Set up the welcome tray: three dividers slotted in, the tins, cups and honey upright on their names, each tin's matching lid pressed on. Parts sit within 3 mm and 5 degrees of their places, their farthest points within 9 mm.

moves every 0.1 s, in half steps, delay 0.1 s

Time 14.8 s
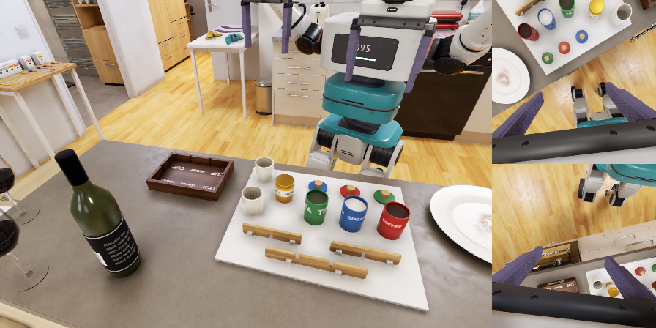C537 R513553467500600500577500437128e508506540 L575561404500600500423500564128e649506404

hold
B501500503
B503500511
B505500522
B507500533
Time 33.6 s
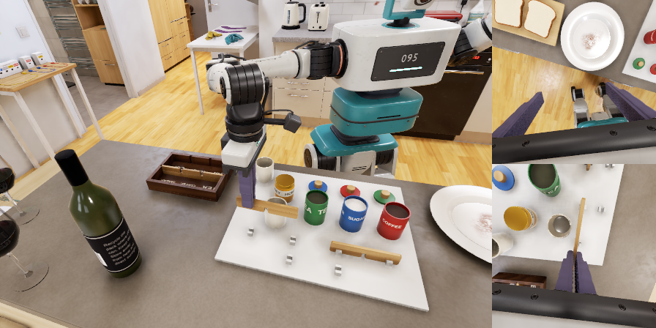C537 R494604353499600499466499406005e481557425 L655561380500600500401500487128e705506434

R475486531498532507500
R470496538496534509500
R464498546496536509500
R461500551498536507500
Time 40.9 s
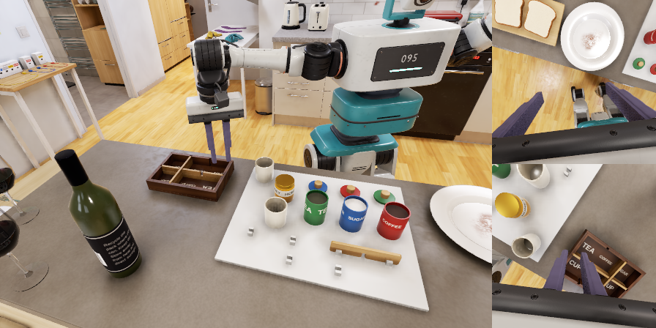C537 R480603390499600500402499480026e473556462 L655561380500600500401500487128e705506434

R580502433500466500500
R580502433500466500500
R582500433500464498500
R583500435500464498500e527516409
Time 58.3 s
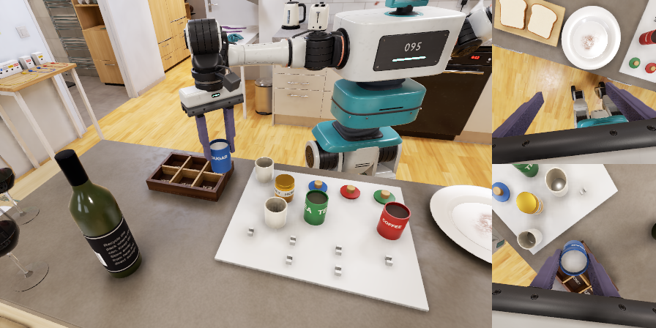C537 R472593386501600500411500454051e473553457 L655553380500600500401500487128e705499434

R402502538e497506523
R402504538e498502519
R402512538e499502515
R406524537e498500511
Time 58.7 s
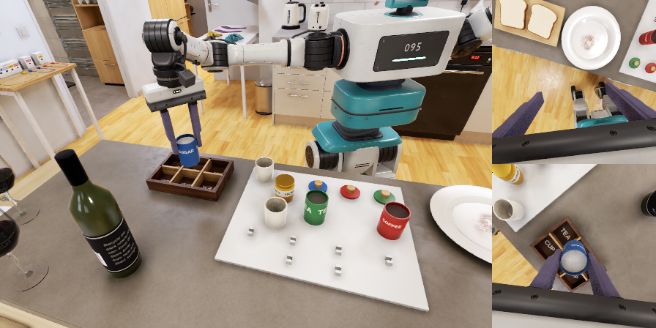C537 R453593394501600500411501454051e473554461 L655553380500600500401500487128e705499434

R419542532e498500511
R434556524e498500511
R460554514e498502509
R484542504e498502509
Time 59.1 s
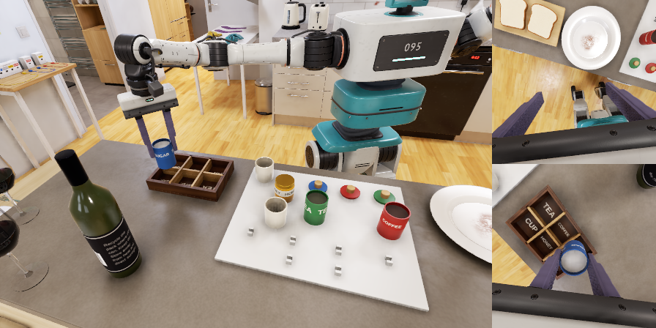C537 R435602401501600500411501453051e473554463 L655553380500600500401500487128e705499434

R496522501e499500504
Re498500500
hold
hold
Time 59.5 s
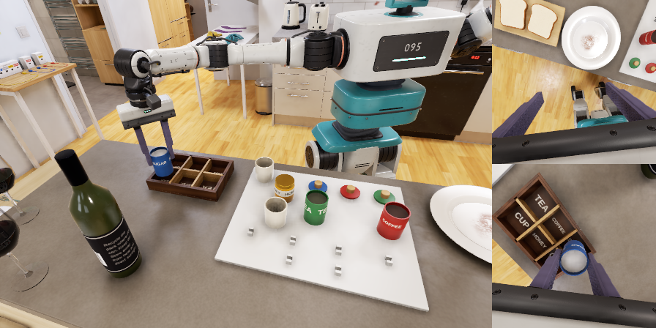C537 R433608402500600500411500454051e473555464 L655553380500600500401500487128e705499434

R501514498
R501530498
R500536500
R500534500
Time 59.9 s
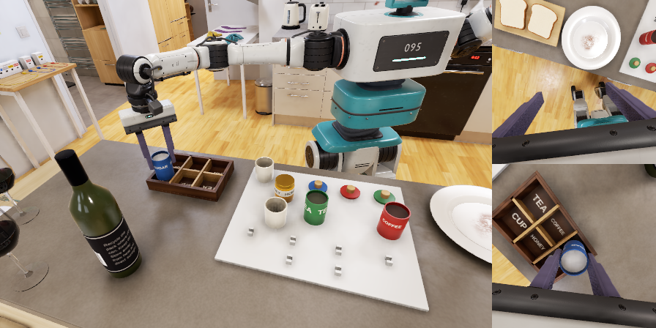C537 R433612402500600500411500453051e473555465 L655553380500600500401500487128e705499434

R500526502
R500518502500500500517
hold
R500500500
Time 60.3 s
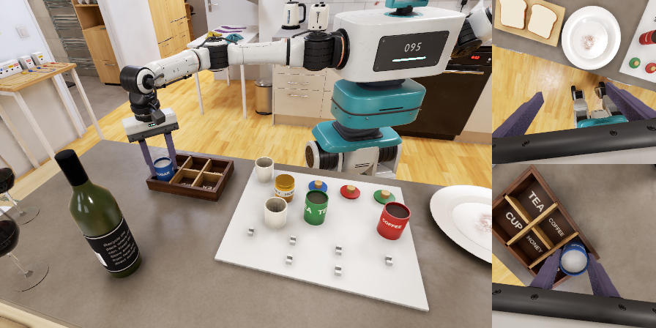C537 R433617402500600500411500454051e473555466 L655553380500600500401500487128e705499434

hold
hold
hold
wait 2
R501478498
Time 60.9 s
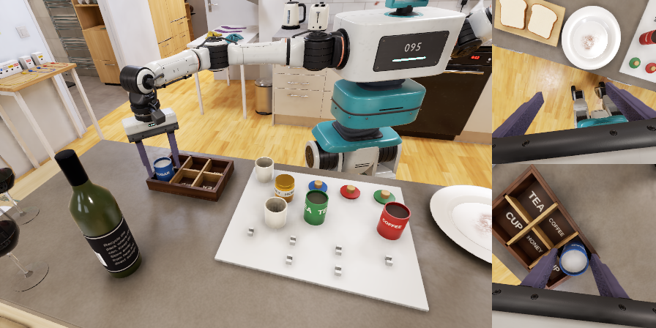C537 R433617402500600500411500453068e473555466 L655553380500600500401500487128e705499434

R507454496
R525434492
R545424483e498502490
R570438473e497504488
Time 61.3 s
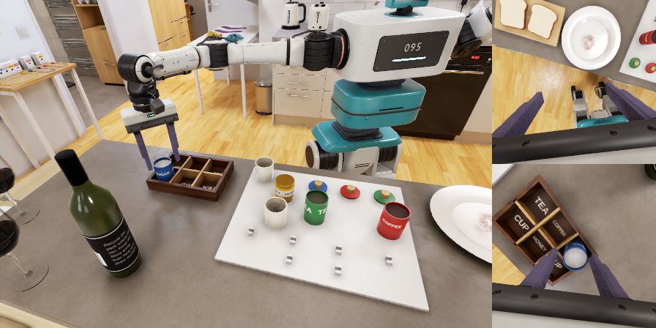C537 R436608401500600500411500453068e473554465 L655553380500600500401500487128e705499434

R589462466e498500490
R598482462e497498488
R600496461e498500484
R602502461e497500478
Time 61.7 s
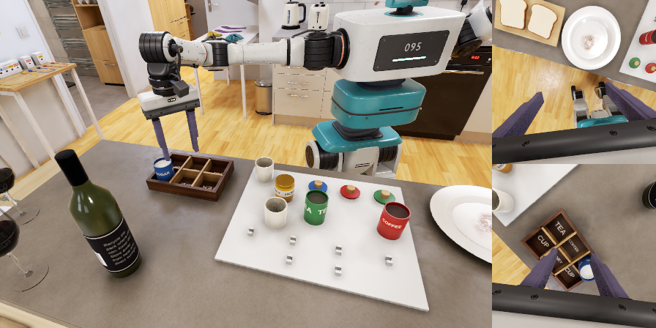C537 R454598394499600500411499453068e473554463 L655553380500600500401500487128e705499434

R602500461e499498471
R602500461e499496463
R602502461e502496456
R602500461
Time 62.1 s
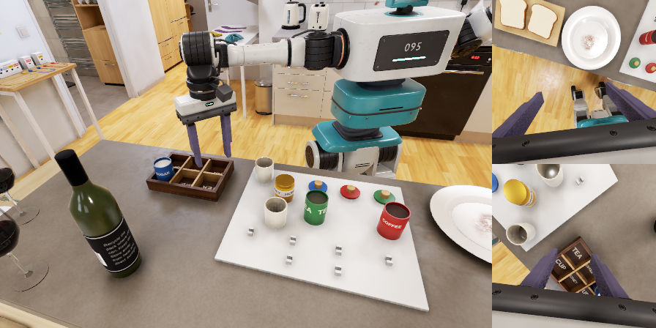C537 R479598384499600500411499454068e473554454 L655553380500600500401500487128e705499434

R602500461
R602500461
R602500461
R602500461
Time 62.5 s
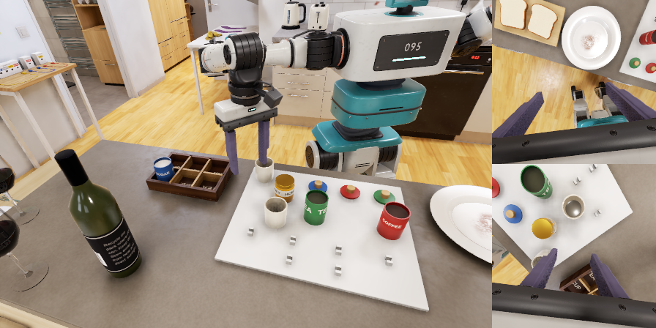C537 R498599376499600500411500454068e474553444 L655553380500600500401500487128e705499434

R600500461
R600500461e532488426
R600500461
R600498461
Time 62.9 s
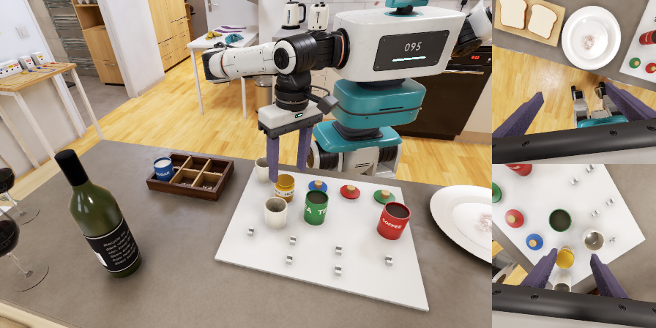C537 R521599368500600500411500453068e480551427 L655553380500600500401500487128e705499434

R602500461
R601500459
R599500459
R600502461
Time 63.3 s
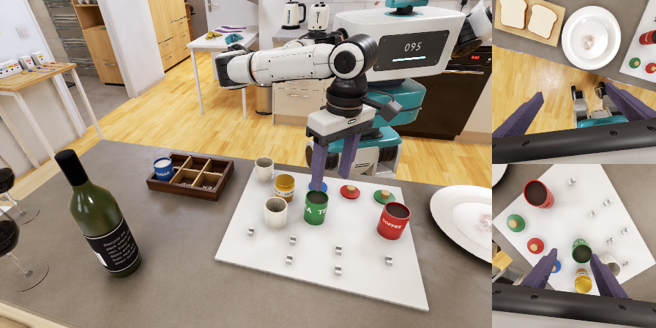C537 R543598359500600500411500454068e491549410 L655553380500600500401500487128e705499434

R600504463
R598508462
R590514464
R564520474e549498472
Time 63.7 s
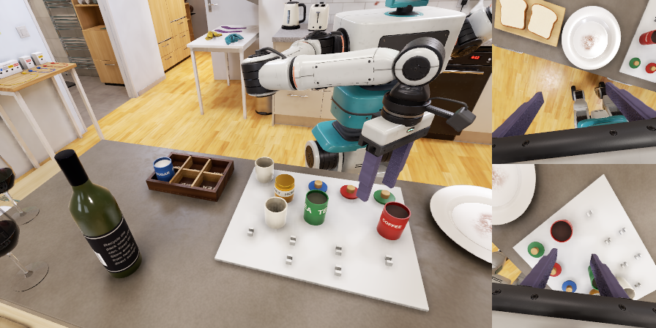C537 R568600349500600501411500453068e512549393 L655553380500600500401500487128e705499434

R538522487
R517512494
hold
hold
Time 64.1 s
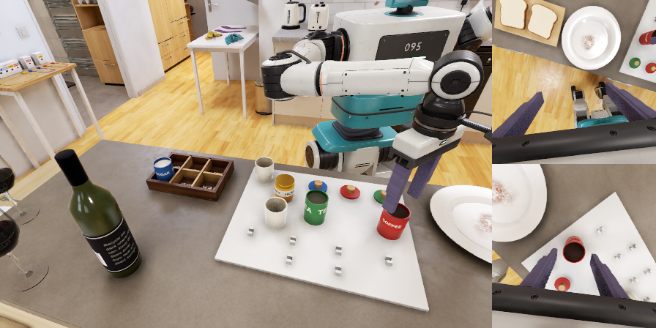C537 R575603346500600500411500454068e516549391 L655553380500600500401500487128e705499434

hold
hold
R500522500
R500542500
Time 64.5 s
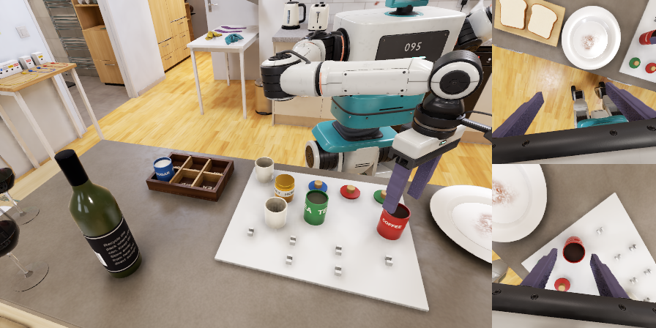C537 R575604346500600500411500453068e516550391 L655553380500600500401500487128e705499434

R498550500
R498546500
R500536500
R500524500500500500472
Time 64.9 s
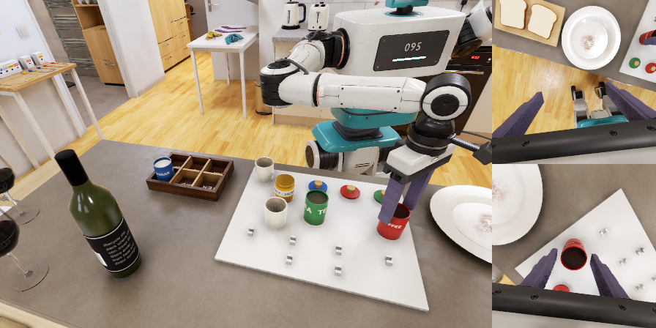C537 R575613347500600500411500453068e515553391 L655553380500600500401500487128e705499434

R500514500
hold
hold
R500500500
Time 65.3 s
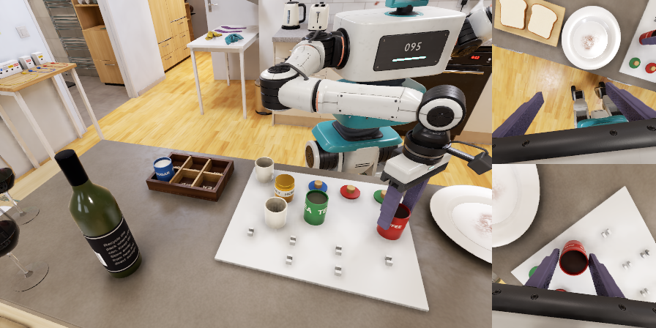C537 R575617347500600500411500453051e515555391 L655553380500600500401500487128e705499434

hold
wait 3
R498478500
R493454504
R476430510
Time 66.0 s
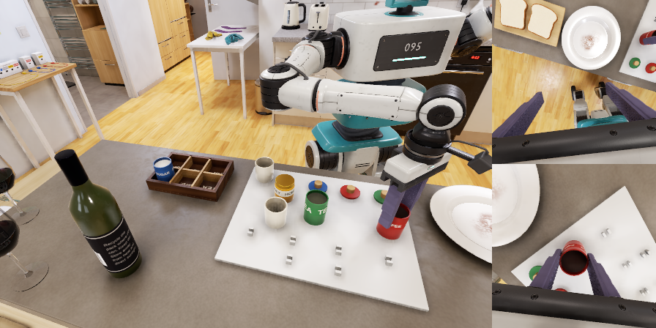C537 R575613346500600500412500453051e514553391 L655553380500600500401500487128e705499434

R457418517
R434428526
R418448534
R406468537
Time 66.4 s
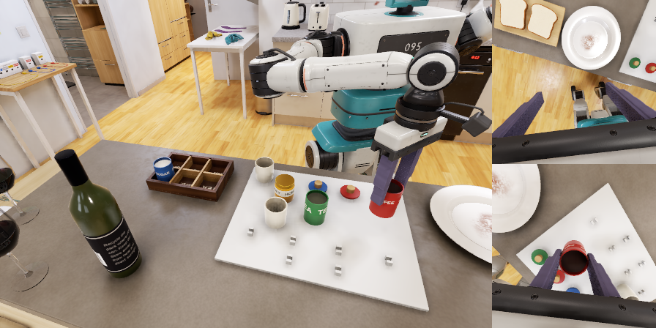C537 R566599350500600500412500453051e508548396 L655553380500600500401500487128e705499434

R400482539
R399492541
R401498541
R400500539
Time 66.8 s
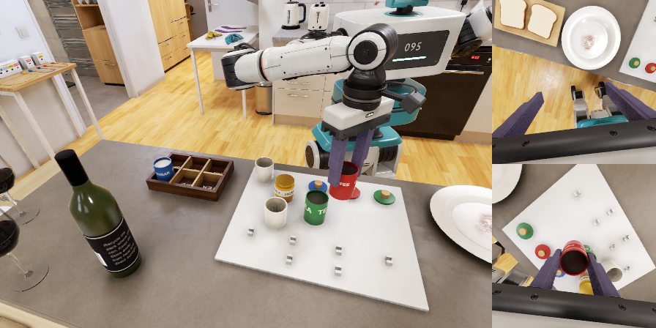C537 R541594360500600500411500453051e489549413 L655553380500600500401500487128e705499434

R398500539
R399500541
R401500541
R400500539
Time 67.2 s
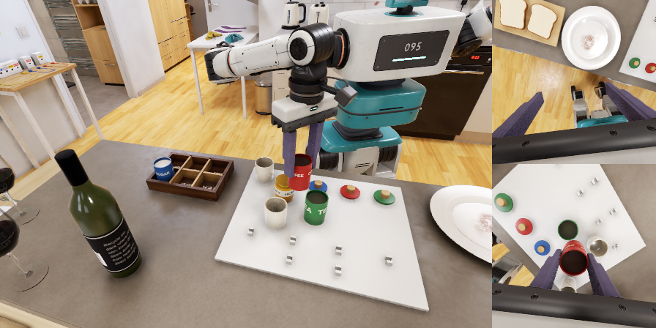C537 R519595369500600500412500453051e479551431 L655553380500600500401500487128e705499434

R398500539
R398500539500502500500
R400500539
R401500541
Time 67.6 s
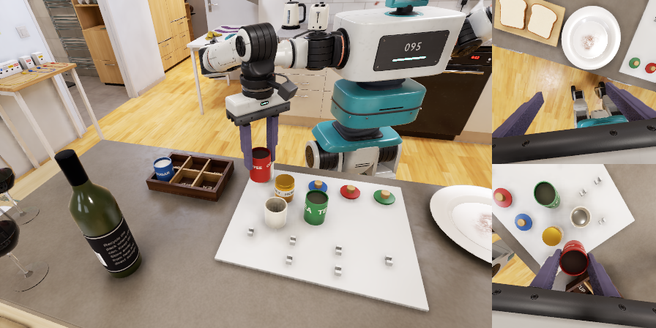C537 R499595377501600500411501454051e475552443 L655553380500600500401500487128e705499434

R399500541
R398500539e493508547
R400502539e495510540
R400508539e496508536
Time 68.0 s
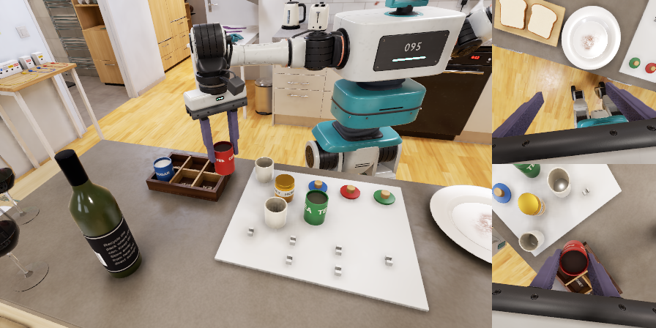C537 R477595386501600500411501454051e473554456 L655553380500600500401500487128e705499434

R402518538e500504535
R411534534e502504533
R425548529e502504526
R453548518e500504518 Le498500500
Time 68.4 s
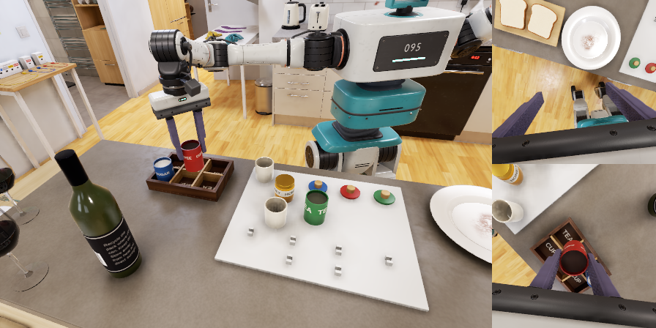C537 R456599394501600500411501454051e473555464 L655553380500600500401500487128e705499434

R479540507
R494522501
hold
hold
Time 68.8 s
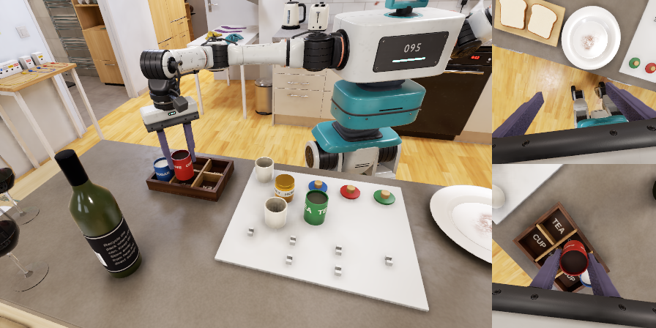C537 R449608397500600500411500454051e473555466 L655553380500600500401500487128e705499435

hold
R502514500
R502530500
R500536500
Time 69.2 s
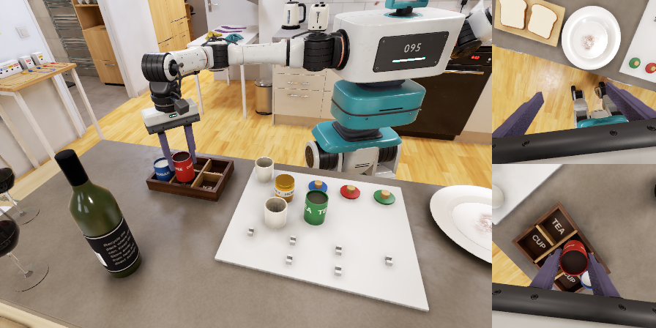C537 R450611397500600500411500454051e473555467 L655553380500600500401500487128e705499435

R500532500
R500524500
R500518500500500500517
hold
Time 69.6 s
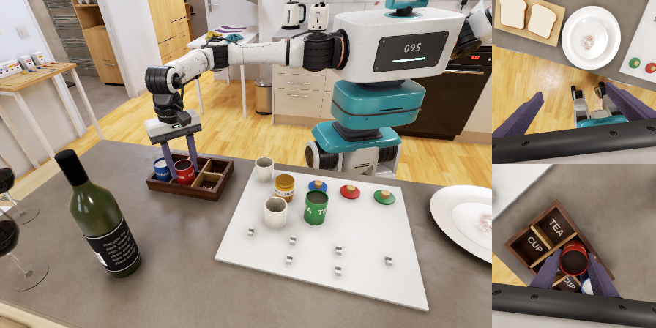C537 R449617397500600500411500454051e473555468 L655553380500600500401500487128e705499434

R500500500
hold
hold
hold
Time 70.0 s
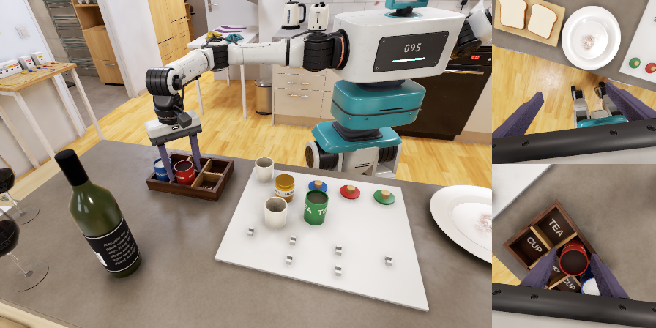C537 R449617397500600500411500454068e473555468 L655553380500600500401500487128e705499434

hold
hold
R502478500
R508454498
R526432490
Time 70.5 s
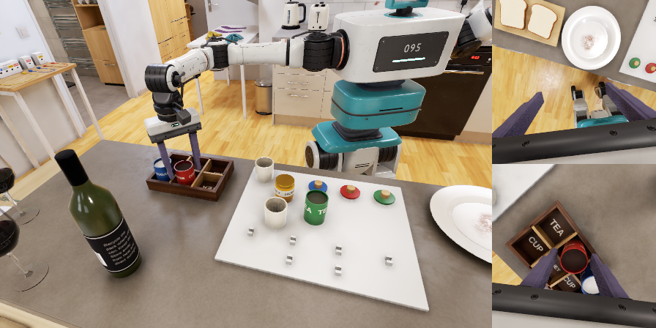C537 R450612397500600500411500454068e473555467 L655553380500600500401500487128e705499434

R546424478
R569440469
R586464463
R597484460
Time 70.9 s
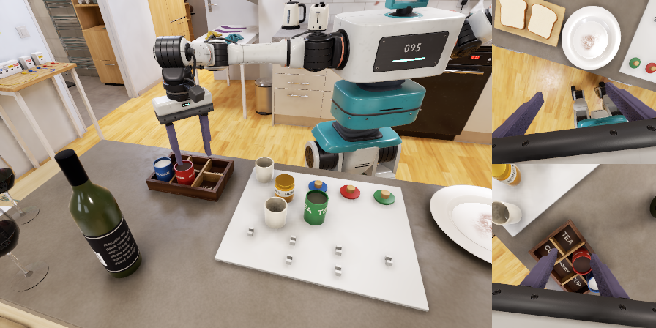C537 R464599390500600500411500454068e473554462 L655553380500600500401500487128e705499434

R601496457
R599500457
R599500457
R599500457
